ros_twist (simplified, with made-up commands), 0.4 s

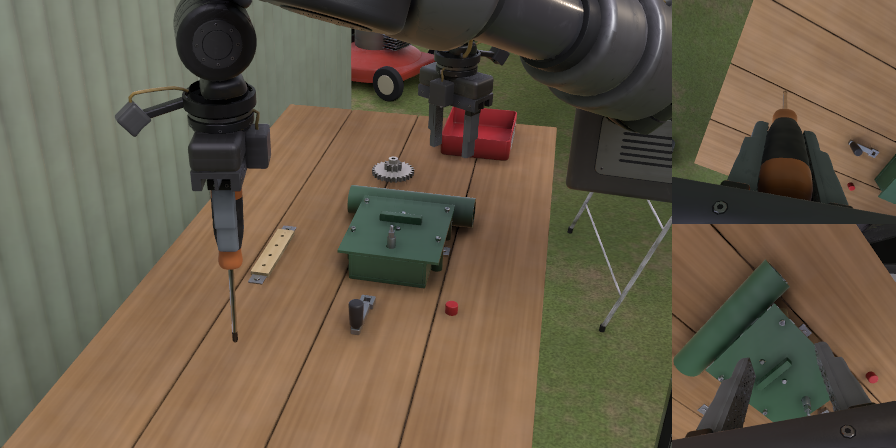R 329 -155 176, 0 1 -100, -90 44 1, 54. L 451 391 293, 0 0 -100, 30 -95 0, 29. Base. Camera 98 1060 721, 29 -82 -49, -94 -33 -1

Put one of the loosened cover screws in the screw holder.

right_twist: {linear: {x: 0.002, y: -0.002, z: -0.020}, angular: {x: -0.02, y: 0.00, z: -0.02}}
right_gripper: {position: 0.054}
left_twist: {linear: {x: 0.000, y: 0.000, z: 0.000}, angular: {x: 0.00, y: 0.00, z: 0.00}}
left_gripper: {position: 0.000}
cmd_vel: {linear: {x: 0.000, y: 0.000}, angular: {z: 0.000}}
